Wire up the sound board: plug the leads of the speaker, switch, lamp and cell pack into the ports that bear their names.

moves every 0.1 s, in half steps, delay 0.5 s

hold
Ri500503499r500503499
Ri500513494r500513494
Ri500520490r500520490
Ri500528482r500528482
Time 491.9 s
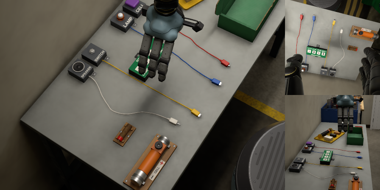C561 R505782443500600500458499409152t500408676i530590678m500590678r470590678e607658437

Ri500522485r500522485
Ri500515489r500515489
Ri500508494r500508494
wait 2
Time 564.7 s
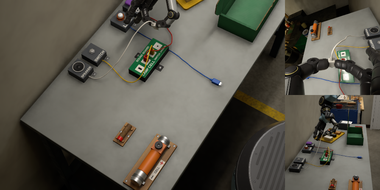C561 R498817490476563427422532553011t500480657i530594676m500514660r470605672e566697472

R505564502493478523500
R504560500493484519500
R504552500496492511500e486548518
R504538498e488532508
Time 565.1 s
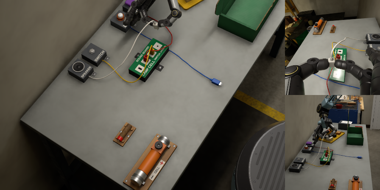C561 R499828495479553418408519535011t500480657i530594676m500514660r470605672e562713486

R503520496t500513493i500499501m500476484
R502506499t500510496i500497502m500481489r500501499
Rt500506497i500496502m500486492
Rt500506498i500498501m500487493
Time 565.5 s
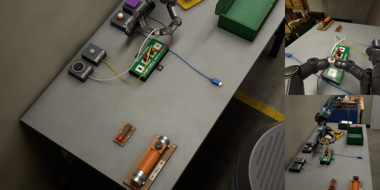C561 R501841496484545412402506521011t500480657i530594676m500514660r470605672e560726493

Ri500501500r500504497
Ri500502499
R500500500500498500500
R500506500499498498500
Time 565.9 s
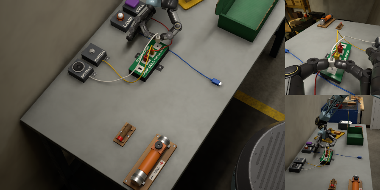C561 R501845495484545412402505521011t500480657i530593677m500514660r470604673e559728494

R497514499496500495500
R497516499
R498514501496500497500
R500508500
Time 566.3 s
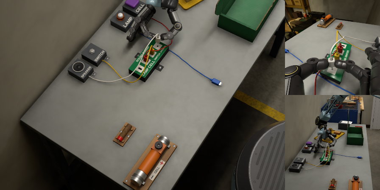C561 R501845495484545412402505521012t500479657i530593677m500514660r470601675e559728493

R500508500
R500508500
hold
hold
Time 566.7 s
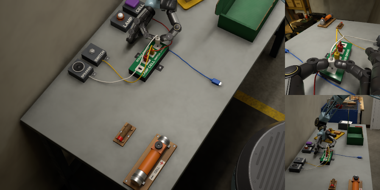C561 R501848495485544411402508520012t500479657i530593677m500514660r470601675e558732495

Ri500501500r500507496
hold
R500502500
R499506498
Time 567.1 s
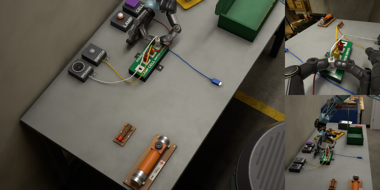C561 R501849495486543411402509520012t500479657i530593677m500514660r470601675e558733495

R499510498t500507497m500486492
R499510498t500509496m500483490
R501512497t500511495m500481488
R501510497t500512494m500479486
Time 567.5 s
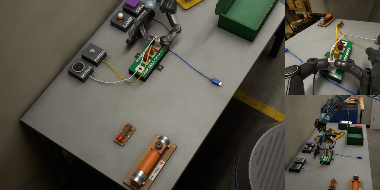C561 R501849495486543411402509520012t500479657i530595676m500514660r470605672e558733495

R501512497t500514494m500477485
R500514496t500515493m500474483
R500516496500500500500
R501518497
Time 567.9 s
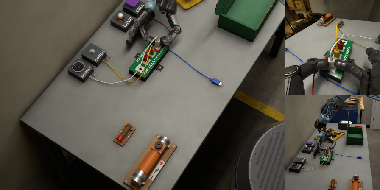C561 R501851495486543411402509520011t500480657i530595677m500514660r470607671e558734495

R501520497t500515492m500475484
hold
hold
R501506497t500512494m500479488r500499500
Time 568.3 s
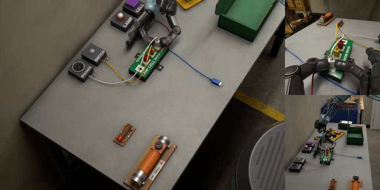C561 R500851495485543411402508520011t500480657i530595677m500514660r470607671e557735495

R502502499t500505498m500491496r500501500
R502500499t500499500m500499500
R502498499m500501500r500501499
R502486504t500499500
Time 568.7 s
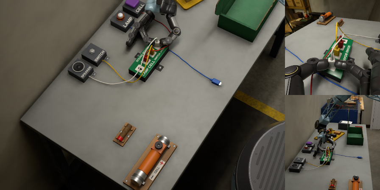C561 R500853495485544411402507520011t500480656i530595677m500514659r470607671e557735496

R503468507t500499500r500503498
R506444513t500497499m500502499r500500501e509464491
R509428518500498500500t500494500i500509496m500507499r500504498e512454488
R509418520504488505500t500495501i500517491m500508500r500509493e513450485
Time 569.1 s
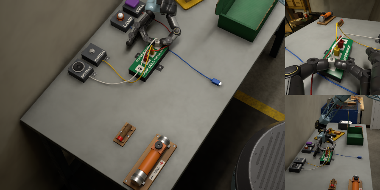C561 R501852495485544411402507520013t500479657i530595677m500515660r470607671e558735496

R514414516508478507500t500498501i500521487r500512491e512448479
R521422503512470507500i500519487r500512490
R531436486513466509500i500513490r500509493
R541460465514464511500i500509492
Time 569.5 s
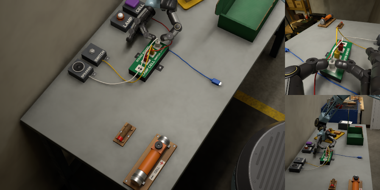C561 R502844497485544411402508520016t500477657i530595676m500516660r470609670e560728494

R550482452514464511500i500505495r500503497
R552500442513464509500i500504497
R552510440513466509500r500501499e499454445
R552516440516464510500e497456442
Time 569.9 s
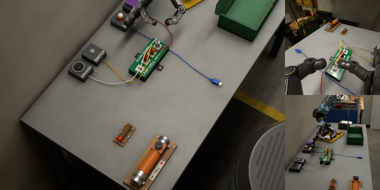C561 R506827499497550413400502504026t500474657i530617663m500523660r470620661e562716489

R550518441516464510500e500456443
R550522441516464510500e501460446
R550530446516464510500e501464446
R549534448516466510500
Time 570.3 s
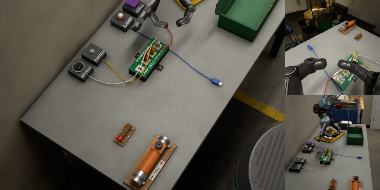C561 R516824489513558420402494479026t500474657i530625657m500524660r470624658e564704478

R546538452516466510500
R546544456516464510500
R545546459516464510500
R546550461514466511500
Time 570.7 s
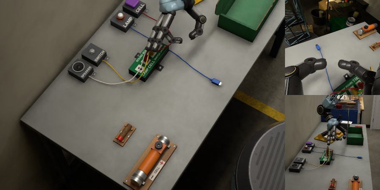C561 R528829477527568432411490455026t500474657i530624657m500524660r470625657e564695467

R544550462514468511500
R540550468514470511500e490492456
R536548474513474509500
R528542480509484505500
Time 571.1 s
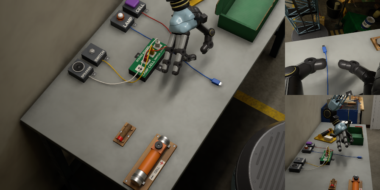C561 R538838468536577448427489433026t500474657i530624657m500524660r470625657e565691458

R521534488
R510518498
R503506501
hold
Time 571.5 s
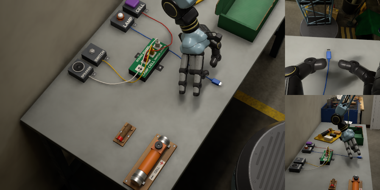C561 R547849461540584464444491417026t500474657i530624657m500524660r470625657e563689450

R500500500
hold
R500504500501500502500
R500508500
